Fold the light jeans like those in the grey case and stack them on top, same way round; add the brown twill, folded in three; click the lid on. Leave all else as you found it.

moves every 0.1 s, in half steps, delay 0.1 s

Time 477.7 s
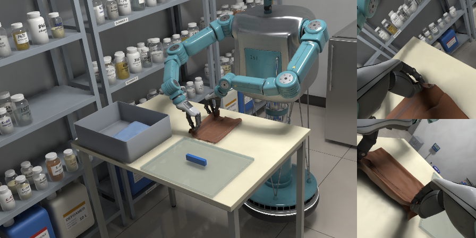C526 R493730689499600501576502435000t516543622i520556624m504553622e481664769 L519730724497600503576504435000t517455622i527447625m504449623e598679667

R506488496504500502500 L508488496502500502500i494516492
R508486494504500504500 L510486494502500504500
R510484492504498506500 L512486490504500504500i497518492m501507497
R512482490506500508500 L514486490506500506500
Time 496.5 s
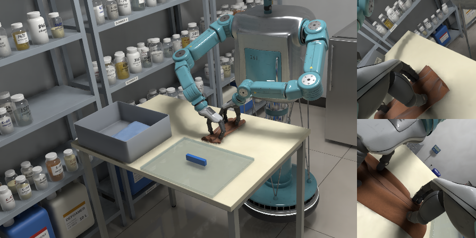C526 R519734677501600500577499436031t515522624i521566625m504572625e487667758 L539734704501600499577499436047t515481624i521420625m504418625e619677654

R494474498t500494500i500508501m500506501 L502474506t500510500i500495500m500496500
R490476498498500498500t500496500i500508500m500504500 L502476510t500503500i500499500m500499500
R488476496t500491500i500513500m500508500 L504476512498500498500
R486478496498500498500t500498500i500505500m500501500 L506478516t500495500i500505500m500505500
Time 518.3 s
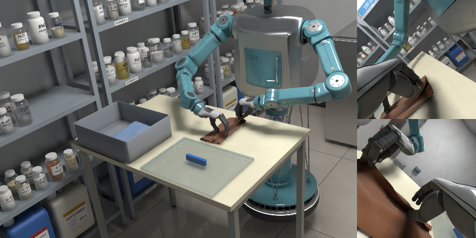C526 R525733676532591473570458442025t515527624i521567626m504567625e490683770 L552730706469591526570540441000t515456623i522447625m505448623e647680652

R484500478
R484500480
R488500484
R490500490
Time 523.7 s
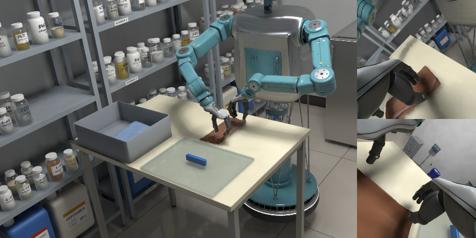C526 R524726667498600502577502436035t515522624i521572626m504572625e492663748 L549726699498600501576502436034t515477624i521429625m504429626e629671648

hold
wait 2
R500502500 L500502500
R500504500
R500508502 L500506498502500502500
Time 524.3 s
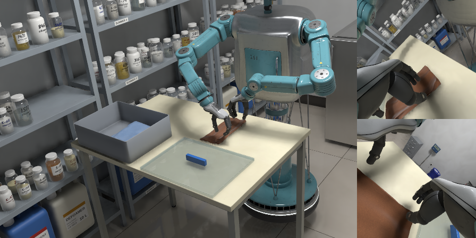C526 R524726667498600502577502436035t515522624i521572626m504572625e492663748 L548726699498600501576502436034t515477624i521429625m504429626e629671648

R500512502500500502500 L500510498504500504500
R500516502502500502500 L500514496504500506500
R502520502502500502500 L498518496504500506500
R502524502 L498526498504500506500
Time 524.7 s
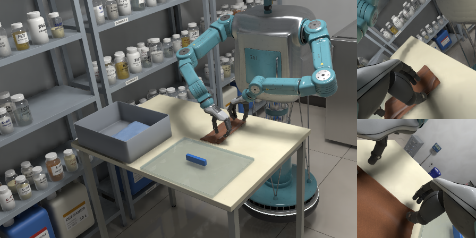C526 R524729668498600502577503436035t515522624i521572626m504572625e493664748 L548728699495600504576506436034t515477624i521429625m504429626e631673648

R500526500 L500530500504500504500
R500526500 L500528498
R500522500 L500524498
R500516500 L500518500
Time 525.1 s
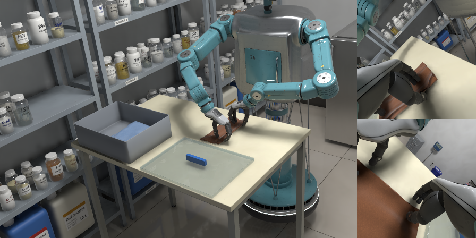C526 R524735668497600503577504436035t515522624i521572626m504572625e494667748 L548734699493600506576509436034t515477624i521429625m504429626e633676650

R500514500 L500514502
R500510500 L500510502
R500506500 L500508500
hold
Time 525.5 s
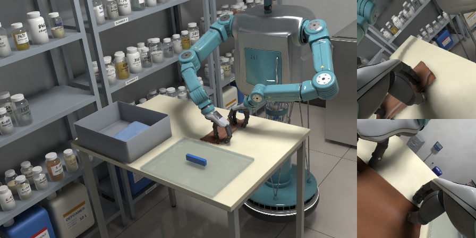C526 R524737668497600502577504436035t515522624i521572626m504572625e495669747 L548736699493600506576509436034t515478624i521429625m504429626e633677650

Rt501501500i500499500 Lt500498500i500502500m500502500
Rt501505499i500497499m500499499 Lt500496500
R498506502t501510498i499494499m500497499 L500508502t501491498i500505499m500503499
R496504504502500502500t501516497i499490498m500495499e496492498 L498508502502500502500t501483496i500509498m500506498
R494504504t501515496i499491498 L496508504t501482496i500510498m500506498
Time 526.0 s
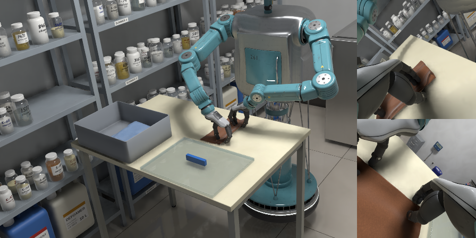C526 R524737668497600502577504436027t515527623i521568625m504570624e495669747 L548736699493600506576509436027t515474624i521432625m504431625e632677650

Rt502520493i500487496m500493498 L496504504504500502500t502480494i499512497m500508498
R496502504t502519493i500487496m500492498 L496502504504500504500t502483494i499512496m500507498
Rm500493498 Li500510497m500507498
R496500504502500502500i500491497m500495499 L498500502502500502500t501489496i500509497m500506499
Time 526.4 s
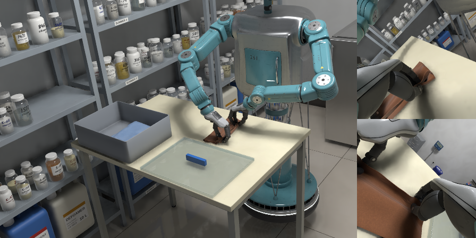C526 R523737668496600503576505436001t517544619i521558622m504562623e495668747 L547737700491599508576512436001t516457620i520442623m504440623e633678651

Ri499490497m500495500 L496500504502500504500
R496502504t501511496i499488497 L496500504504500504500t501487495i499511496m500504499
R494502504502500502500t501513495i499487496m500495499 L498500502504500504500t501485494i499514496m501505499
Rt502515494i500486495m500494498 L498502502504500504500t502484493i500515495e502498498
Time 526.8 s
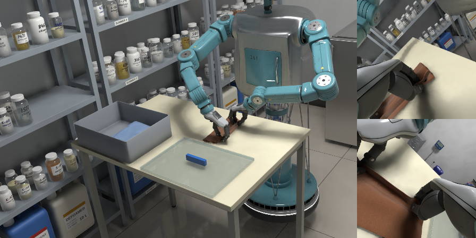C526 R522737669495600504576506436000t516544620i520557624m504558623e494667748 L546737700488599510576515436000t516456620i520442624m504444623e633679651

R496504502502500502500t502516493i500485494m500494498 Lt502483492m500505498
R496504504502500502500t502516493m500494498 L498502500502500502500t502481492i500516494m500506498
Rt502517493i499484494
Rt501517492
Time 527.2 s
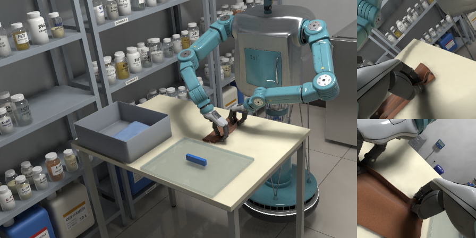C526 R522737670494600505576507436000t517545620i522557624m504556623e494667748 L546737700486598512575518437000t516456621i523443624m504445623e633678651

Rt501518492i498484494m501495499 Lt502481491i497517493m500507497
Ri498484493 Lt502480491m500508497
Rt502518491i498484493m500496499
Rt502519491i498483493m500496498 L500502500t503480490i499518492
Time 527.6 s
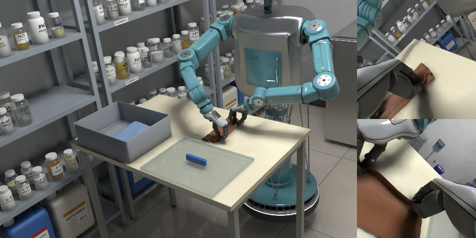C526 R522737670494600505576508436000t517545621i522556624m505553623e494667748 L546737700486598512575518437000t515456622i521442625m504446624e634679651

Lt504479490i499519492m501508497
hold
Ri500483493m500496499
hold
Rt502520490 L500502500
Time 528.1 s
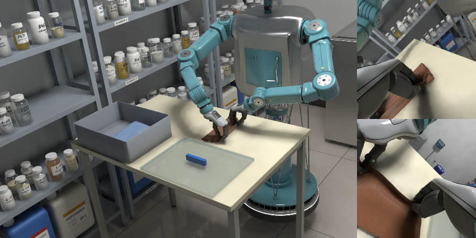C526 R522737670494600505576508436000t516545621i520556624m504553622e494667748 L546737701486598512575518437000t514456622i519443625m504446624e634679651

Ri497483492m500496498
Rm500496498
hold
R498502500t501521490 L500500500
R498498502498500498500 L500496500502500502500
R496492502496500496500 L498490502
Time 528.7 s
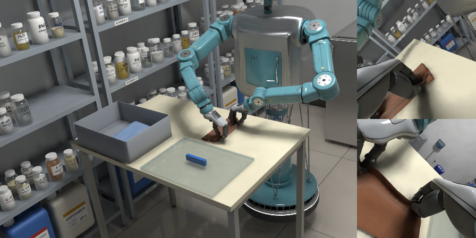C526 R522737670494600505576508436000t518545622i522555625m504551622e494667748 L546737701486598512575518437000t514456622i519443625m504446624e634678651

R496488502494500494500i497482492 L498486502
R496482502494500494500t501521489 L498482502502500502500m501508496
R496480504494500494500 L496480502
R496478504496500494500m501496499 L496478502502500504500
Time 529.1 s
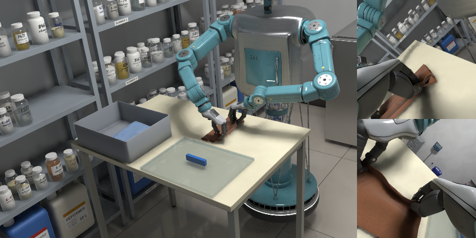C526 R521734670498600502577503436000t518545622i523555625m504550622e492667750 L546734701485598513575520437000t514456622i518443625m504446624e634678650

R494478504496500496500 L496478504
R496478504496500496500t500522489 L496478502502500502500
R496480504i496482492m500496498 L496480504502500502500
R496482504 L496482504502500502500
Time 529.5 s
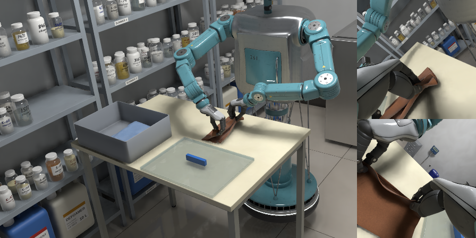C526 R520729671502600498576498436000t519545622i523555625m505550623e489666754 L545729702483597514575522437000t514456622i518443625m504446624e634676650

R496484502500500498500 L496484504502500502500
R496488502t498524488i492484493 L496488502
R496492502 L498492502
R498496502
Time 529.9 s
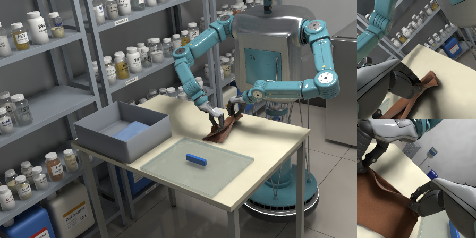C526 R519726672503600498576497436000t522544623i529553625m504547621e488665755 L544726702482597515574524437000t514456622i518443625m504446624e634676649

L500498500
hold
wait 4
R500502500498500498500
R500504500496500496500
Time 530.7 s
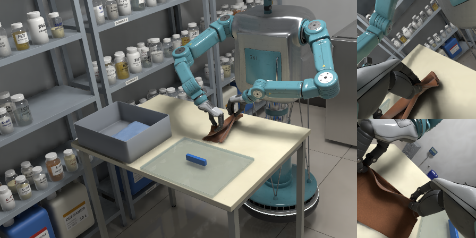C526 R519726672503600498576497436000t522544623i528553625m504547621e488665755 L544726702482597515574524437000t514456622i518443625m504446624e634676649

R500508500494500494500
R500510500492500490500
R498512500488500486500
R498516500486500484500
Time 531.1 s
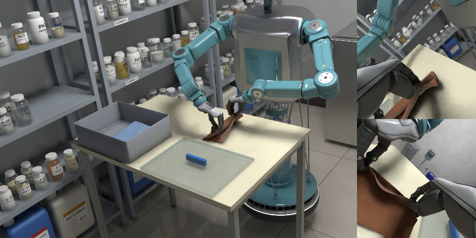C526 R520727671507600494576491436000t522544623i528553625m504547621e488667756 L544726702482597515574524437000t514456622i518443625m504446624e634676649

R498516500484500482500
R498516500484500482500e506530516
R498512500486500486500
R498508498490500488500
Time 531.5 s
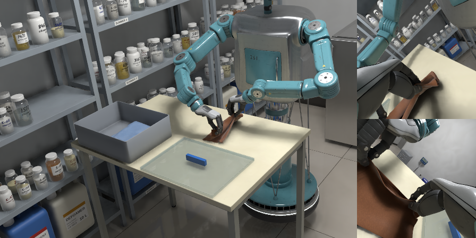C526 R520730671520597484574474438000t522544623i528553625m504547621e489674760 L544726702482597515574524437000t514456622i518443625m504446624e634676649

R500506498492500492500
R502504500
R502500500498500498500t496518492i492488494m500501500
Rt494504499i493495498m500506503
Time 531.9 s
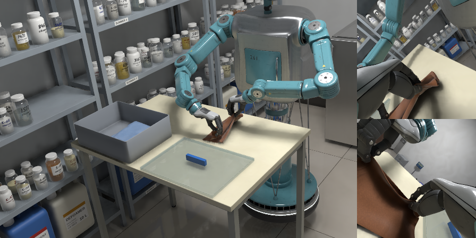C526 R520731671525594478572466440000t522544623i528553625m504547621e490678762 L544726702482597515574524437000t514456622i518443625m504446624e634676649

R502498498t494492501i494505500m500512504
R502498496i496503500m500509503
R502498496t498487501i497508500m500512502
R504498498t499494501i499504501m500503501
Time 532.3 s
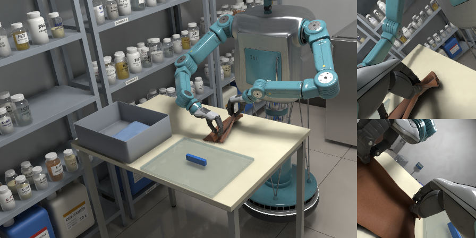C526 R520731670526594478572466440002t516539624i522556625m504557625e490678762 L544726702482597515574524437000t514456622i518443625m504446624e634676649

Rt500493500i500507500m500506500
R504498500t500498500i501502500m500501500
R504498498502500502500t500495500i501505500m500505500
R506498498t500498500i500502500m500502500
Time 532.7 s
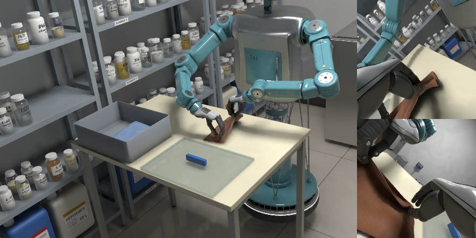C526 R521731670526594478572466440017t515531624i521563625m504563625e490677761 L544726702482597515574524437000t514456622i518443625m504446624e634676649

R506498498504500504500t500494500i500506500m500506500
R506498500504500504500t500498500i500502500m500502500
R510498500504500506500t500494500i500506500m500506500
R510500502506500506500t500498500i500502500m500502500
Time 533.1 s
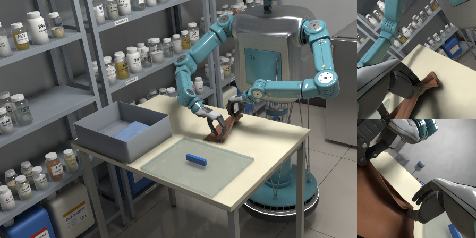C526 R522730670523595480573470439026t515526624i521568625m504568626e490676760 L544726702482597515574524437000t514456622i518443625m504446624e634676649

R510500500508500508500t500493500i500506500m500506500
R510500500508500510500t500498500i500502500m500502500
R512504500510500510500t500494500i500506500m500506500
R512504500510500510500
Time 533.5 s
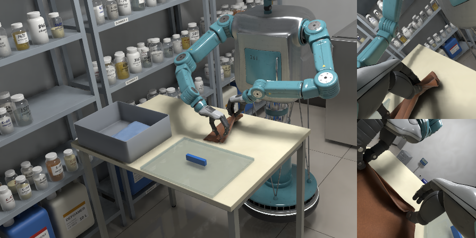C526 R524730670518597485575477438036t515522624i521572626m504573626e490674759 L544726702482597515574524437000t514456622i518443625m504446624e634676649

R512506500510500512500
R510506500512500514500
R510508500512500514500
R508508498512500514500
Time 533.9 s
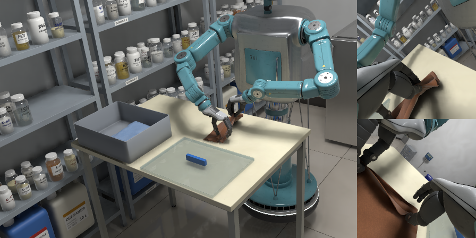C526 R526732670508599494576490436043t514518624i521576626m504577626e490669754 L544726702482597515574524437000t514456622i518443625m504446624e634676649

R508510498512500514500
R506510498512500516500e510476470
R506510498512500514500
R504508496512500512500
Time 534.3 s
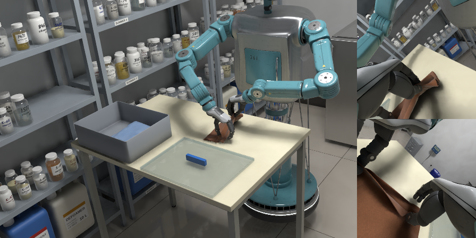C526 R527734671499600501577502436044t514518624i521576626m504577626e492666750 L544726702482597515574524437000t514456622i518443625m504446624e634676649

R504508498510500510500
R502506498506500508500
hold
hold
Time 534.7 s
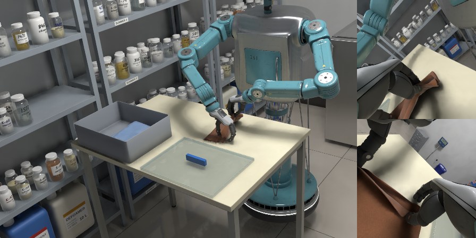C526 R528735670491599508576512436044t514518624i521576626m504577626e495664745 L544726702482597515574524437000t514456622i518443625m504446624e634676649

hold
R500500500502500502500t501503500i500498500m500499500
R500500502504500504500t501507499i500495499m500497499
R500500504t501504500i500496500m500495500
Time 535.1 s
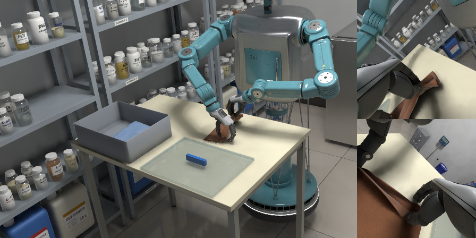C526 R527736670489599509576514436042t515519624i521576626m504576626e495664745 L544726702482597515574524437000t514456622i518443625m504446624e634676649

R500500504502500504500t501507499i500496499m500497499
R498500504t500499500i500499500m500499500
R498500502502500502500t500502501i500496500m500495500
R496502504504500502500m500496501
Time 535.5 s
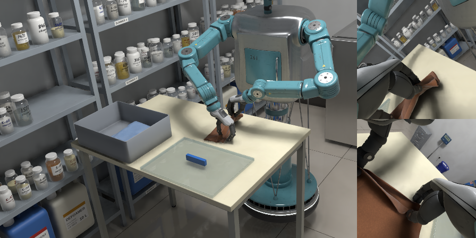C526 R527735671487599511575517436033t516524624i521571625m504572625e495663745 L544726702482597515574524437000t514456622i518443625m504446624e634676649

R496500502504500504500t500503500i500496500m500495500
R496500502504500504500t500502500i500499500m500499500
R496500500502500504500t501513497i500492499m500496499
R496500500504500504500t502523493i499486496m500492497
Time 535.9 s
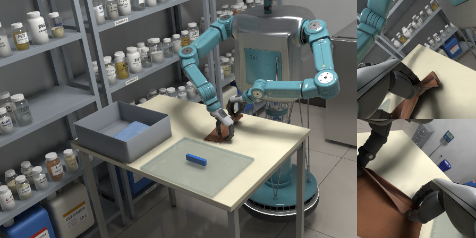C526 R526736672485598513575520437027t516526624i521568625m504568625e495662744 L544726702482597515574524437000t514456622i518443625m504446624e634676649

R496500498504500504500t502528489i499482494m500490496
R496500496504500504500t501519492m500492497
R494500494502500504500t500508497i500493498m500496499
R494500492t500504499i500495499m500499501
